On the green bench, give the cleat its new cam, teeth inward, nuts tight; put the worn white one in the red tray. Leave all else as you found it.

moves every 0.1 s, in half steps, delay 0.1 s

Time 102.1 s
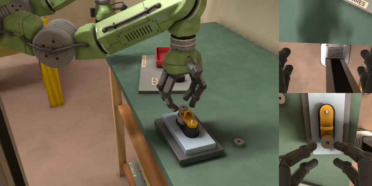C530 R525600410501600500404501471031t518477646i518524647m482523647r482477646e451558417 L466597524500600500529500404126t518574647i518426647m482426647r482574647e394559514

R479498484
R473498521
R478498545
R498498540
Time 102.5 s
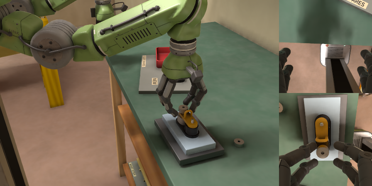C530 R522600411501600501404501471032t518476647i518523647m482523647r482477646e447559418 L466597523500600500529500404126t518574647i518426647m482426647r482574647e394559514

R517498518
R524498481
R518500455
R496500458
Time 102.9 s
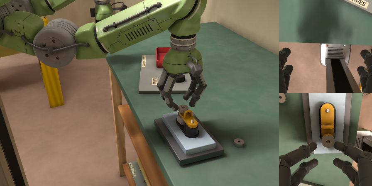C530 R525600412500600500404500471032t518477646i518525647m482523647r482477646e452558417 L466598524500600500529500404126t518574647i518426647m482426647r482574647e394559514

R478498483
R472498519
R476498546
R498498540
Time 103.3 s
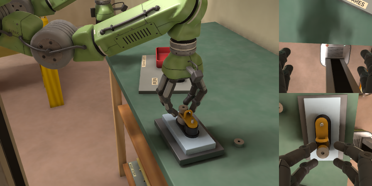C530 R522600411501600501404501471032t518476647i518523647m482523647r482477646e447559418 L466597523500600500529500404126t518574647i518426647m482426647r482574647e394559514

R518498519
R525498483
R517500453
R497500455
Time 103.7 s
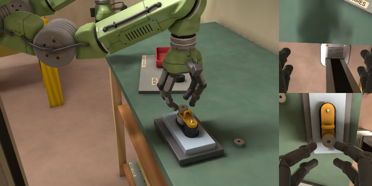C530 R526600410500600500404501471032t518477646i518525647m482523647r482477646e452558417 L466598524500600500529500404126t518574647i518426647m482426647r482574647e394559514

R478500483
R470498520
R477496548
R499498542
